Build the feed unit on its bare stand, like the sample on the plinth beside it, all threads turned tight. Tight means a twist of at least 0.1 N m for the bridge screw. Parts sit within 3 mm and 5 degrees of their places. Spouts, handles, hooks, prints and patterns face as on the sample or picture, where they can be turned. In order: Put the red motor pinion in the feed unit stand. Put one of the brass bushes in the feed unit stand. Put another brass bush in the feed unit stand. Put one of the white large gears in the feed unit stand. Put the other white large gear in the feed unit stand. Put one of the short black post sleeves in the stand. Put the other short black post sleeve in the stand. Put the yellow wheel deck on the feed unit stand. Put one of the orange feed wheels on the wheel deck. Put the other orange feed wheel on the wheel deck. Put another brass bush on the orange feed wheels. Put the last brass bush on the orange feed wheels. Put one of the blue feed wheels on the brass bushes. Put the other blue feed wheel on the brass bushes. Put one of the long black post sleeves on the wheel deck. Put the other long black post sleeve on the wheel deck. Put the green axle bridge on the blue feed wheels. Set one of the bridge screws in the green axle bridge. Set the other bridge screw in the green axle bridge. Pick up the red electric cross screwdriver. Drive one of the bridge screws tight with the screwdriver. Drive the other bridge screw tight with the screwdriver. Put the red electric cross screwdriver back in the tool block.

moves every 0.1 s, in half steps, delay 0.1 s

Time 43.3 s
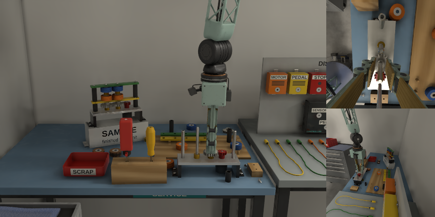C517 R543619538500600500511500599034e563420514

hold
R500490500
R500472500
R500442500
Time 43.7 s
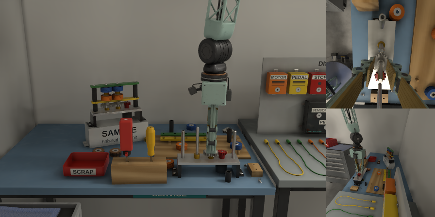C517 R543615537500600500511500599034e564418513

R500414500
R501396501
R501394504500500500508
R509416530
